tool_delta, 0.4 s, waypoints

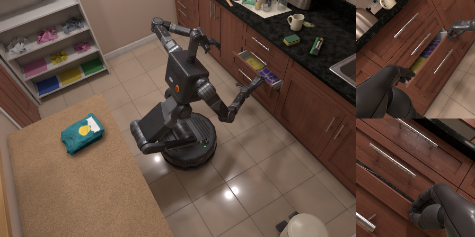R 493 1657 1578, 59 61 52, 46 -79 41, 0, tips 15 43 124, 22 53 125, 4 48 125, -12 50 121, -28 53 109. L 123 1488 1799, 18 98 1, -98 18 -7, 96, tips 15 13 123, 21 -106 124, 3 -106 125, -13 -106 121, -27 -101 104. Base. Camera 2229, -9 80 60, 99 11 0

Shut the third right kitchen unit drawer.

R490524530497499501500t500504498i500498499m499501500r500502501 L500500500t500500501i500500500m500500500r500500500l499497498 B500500500
